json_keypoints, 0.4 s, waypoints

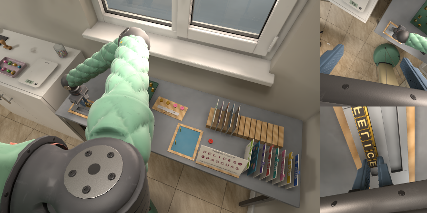R 647 213 792, 0 0 -100, -95 31 0, 15. L 678 425 1416, 0 0 -100, 0 -100 0, 110. Base. Camera 46 -337 1783, 51 7 -85, 7 -100 -4
{"right": {"points": [647.9, 212.9, 912.0, 664.0, 207.2, 791.9, 630.7, 218.0, 792.1]}, "left": {"points": [678.0, 425.4, 1535.6, 677.8, 360.3, 1415.6, 677.8, 490.3, 1415.5]}, "base": [0.0, 0.0, 0.000]}

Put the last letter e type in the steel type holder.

{"right": {"points": [648.2, 212.7, 910.9, 669.1, 205.4, 790.8, 626.3, 219.3, 791.0]}, "left": {"points": [677.8, 425.5, 1535.6, 677.7, 360.5, 1415.6, 677.7, 490.5, 1415.6]}}
